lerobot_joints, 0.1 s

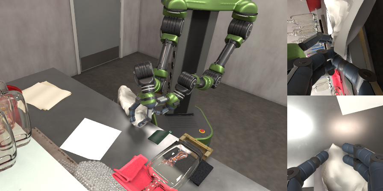R joints 27 31 104 27 -103 108, 622 -473 780, 23 -36 -90, -65 -74 13, 23, tips 0 -20 145, 12 20 147, -12 20 147. L joints -48 38 78 3 -76 -26, 568 -396 798, 38 -90 -21, 14 28 -95, 0, tips 0 1 145, 12 -5 148, -12 -6 148. Torso joints 335. Camera 1350 -570 1403, -83 13 -55, 11 99 7
{"right_j1.pos": 26.8, "right_j2.pos": 31.2, "right_j3.pos": 104.1, "right_j4.pos": 27.5, "right_j5.pos": -103.5, "right_j6.pos": 108.3, "right_grip.pos": 18, "right_thumb_x.pos": 0.0, "right_thumb_y.pos": -20.0, "right_thumb_z.pos": 145.3, "right_index_x.pos": 11.5, "right_index_y.pos": 20.2, "right_index_z.pos": 147.0, "right_middle_x.pos": -11.5, "right_middle_y.pos": 20.2, "right_middle_z.pos": 146.8, "left_j1.pos": -48.0, "left_j2.pos": 37.5, "left_j3.pos": 77.5, "left_j4.pos": 3.2, "left_j5.pos": -75.6, "left_j6.pos": -26.2, "left_grip.pos": 0, "left_thumb_x.pos": 0.0, "left_thumb_y.pos": 0.8, "left_thumb_z.pos": 144.6, "left_index_x.pos": 11.5, "left_index_y.pos": -4.5, "left_index_z.pos": 147.6, "left_middle_x.pos": -11.5, "left_middle_y.pos": -5.7, "left_middle_z.pos": 147.6, "t1.pos": 335.0}

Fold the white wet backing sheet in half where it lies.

{"right_j1.pos": 26.7, "right_j2.pos": 30.9, "right_j3.pos": 103.7, "right_j4.pos": 27.7, "right_j5.pos": -103.9, "right_j6.pos": 107.1, "right_grip.pos": 23, "right_thumb_x.pos": 0.0, "right_thumb_y.pos": -25.9, "right_thumb_z.pos": 146.4, "right_index_x.pos": 11.5, "right_index_y.pos": 20.1, "right_index_z.pos": 147.0, "right_middle_x.pos": -11.5, "right_middle_y.pos": 20.1, "right_middle_z.pos": 146.2, "left_j1.pos": -48.1, "left_j2.pos": 37.6, "left_j3.pos": 77.5, "left_j4.pos": 3.1, "left_j5.pos": -75.6, "left_j6.pos": -26.2, "left_grip.pos": 0, "left_thumb_x.pos": 0.0, "left_thumb_y.pos": -14.5, "left_thumb_z.pos": 136.3, "left_index_x.pos": 11.5, "left_index_y.pos": 11.5, "left_index_z.pos": 139.4, "left_middle_x.pos": -11.5, "left_middle_y.pos": 11.0, "left_middle_z.pos": 139.5, "t1.pos": 334.6}
